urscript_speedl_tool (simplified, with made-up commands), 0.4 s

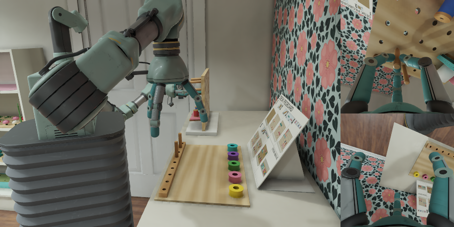R -10 179 598, 0 100 0, 38 0 93, 142, tips 0 -82 147, 71 41 147, -71 41 147. L 109 281 1536, 98 0 -20, 11 83 54, 11, tips 0 13 145, 12 -7 145, -11 -7 145. Base. Camera 530, -1 26 96, 100 5 0

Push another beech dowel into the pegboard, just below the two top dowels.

right: speedl(in_tool([0.000, 0.000, 0.000, 0.00, 0.00, 0.00]), a=5)
right: rq_move(0)
right: set_thumb([0.000, 0.000, 0.000])
right: set_index([0.000, 0.000, 0.000])
right: set_middle([0.000, 0.000, 0.000])
left: speedl(in_tool([-0.003, 0.000, 0.017, 0.00, 0.00, 0.00]), a=5)
left: rq_move(255)
left: set_thumb([0.000, 0.000, 0.000])
left: set_index([0.000, 0.000, 0.000])
left: set_middle([0.000, 0.000, 0.000])
set_base([0.000, 0.000, 0.000])
